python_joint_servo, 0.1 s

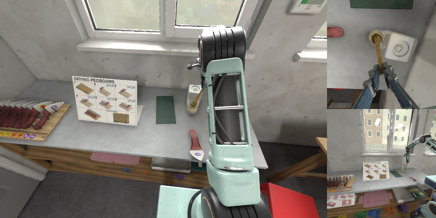R joints -10 49 -16 67 0 60 67, 678 -45 226, 9 -20 -97, 92 38 1, 12. Torso joints 408. Base. Head 6 49. Camera -2 143 762, 66 7 -75, 10 -99 0
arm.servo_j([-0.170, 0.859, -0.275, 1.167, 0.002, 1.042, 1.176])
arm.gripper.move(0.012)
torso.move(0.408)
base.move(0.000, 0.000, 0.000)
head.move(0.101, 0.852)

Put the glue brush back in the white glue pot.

arm.servo_j([-0.192, 0.844, -0.290, 1.173, -0.015, 1.049, 1.194])
arm.gripper.move(0.009)
head.move(0.098, 0.850)
